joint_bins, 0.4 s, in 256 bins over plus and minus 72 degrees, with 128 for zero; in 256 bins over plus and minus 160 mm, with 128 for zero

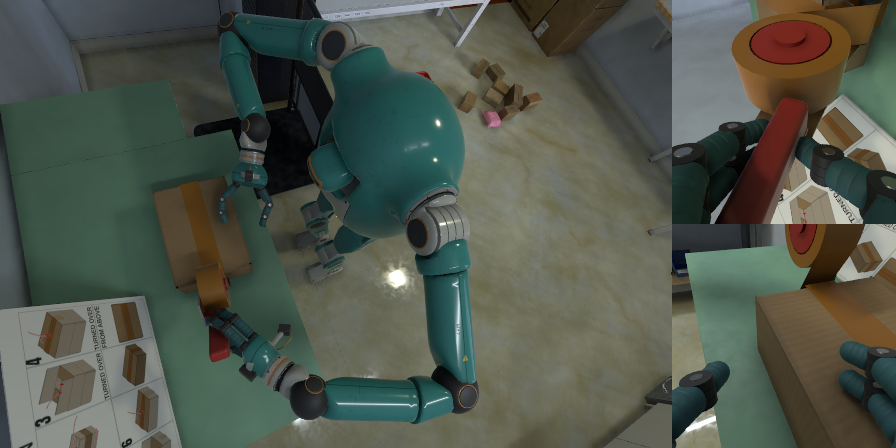R joints 56 60 -66 137 24 -37 125, 373 7 120, 41 77 -49, 91 -40 13, 80, tips 0 -49 146, 12 48 146, -12 48 146. L joints 22 75 -9 110 124 -39 -72, 496 246 219, 50 -79 -34, 13 46 -88, 16, tips 0 15 143, 12 -17 147, -12 -19 148. Torso joints 467. Base. Camera 416 304 931, -31 -23 -92, -90 39 21

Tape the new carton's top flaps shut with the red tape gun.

128 128 128 128 128 128 128 155 128 128 128 128 128 128 128 128 128 136 138 123 133 120 129 139 1 128 128 129 128 127 128 128 129 127 127 128 128 128
